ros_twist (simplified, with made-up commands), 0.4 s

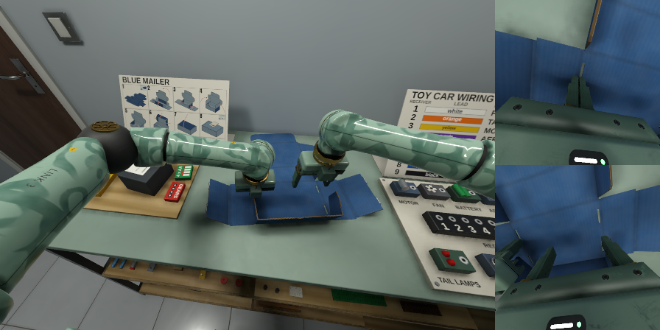R 537 -127 889, 12 4 -99, 20 -98 -2, 87. L 520 43 818, 20 4 -98, 20 -98 0, 1. Base. Head 8 46. Camera 169 12 1318, 69 10 -72, 14 -99 0

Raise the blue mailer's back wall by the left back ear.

right_twist: {linear: {x: 0.000, y: 0.009, z: -0.146}, angular: {x: 0.00, y: 0.00, z: 0.00}}
right_gripper: {position: 0.087}
left_twist: {linear: {x: 0.096, y: 0.020, z: 0.172}, angular: {x: -0.05, y: 0.29, z: 0.00}}
left_gripper: {position: 0.032}
cmd_vel: {linear: {x: 0.000, y: 0.000}, angular: {z: 0.000}}
head: {pan: 0.00, tilt: 0.00}
